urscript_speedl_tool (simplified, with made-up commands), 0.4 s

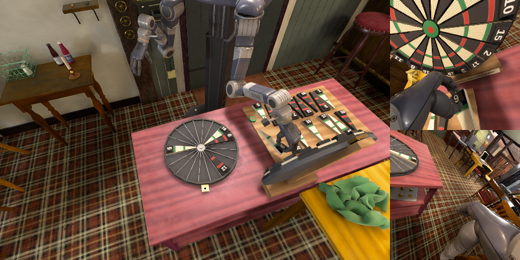R -311 703 942, 0 100 0, -50 0 -86, 96, tips 15 -12 123, 21 106 124, 4 106 125, -13 107 122, -28 104 102. L 382 783 453, 0 100 0, -62 0 78, 20, tips 15 -29 124, 24 -64 125, 7 -64 125, -10 -43 56, -22 -42 51. Base. Camera 887, -2 82 58, 100 3 0

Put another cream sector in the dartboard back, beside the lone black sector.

right: speedl(in_tool([-0.001, 0.000, 0.000, 0.00, 0.00, 0.00]), a=5)
right: rq_move(0)
right: set_thumb([0.000, 0.000, 0.000])
right: set_index([0.000, 0.000, 0.000])
right: set_middle([0.000, 0.000, 0.000])
right: set_ring([0.000, 0.000, 0.000])
right: set_little([0.000, 0.000, 0.000])
left: speedl(in_tool([0.205, 0.084, 0.001, 0.00, 0.01, -0.37]), a=5)
left: rq_move(240)
left: set_thumb([0.000, 0.000, 0.000])
left: set_index([0.000, 0.000, 0.000])
left: set_middle([0.000, 0.000, 0.000])
left: set_ring([0.000, 0.000, 0.000])
left: set_little([0.000, 0.000, 0.000])
set_base([0.000, 0.000, 0.000])
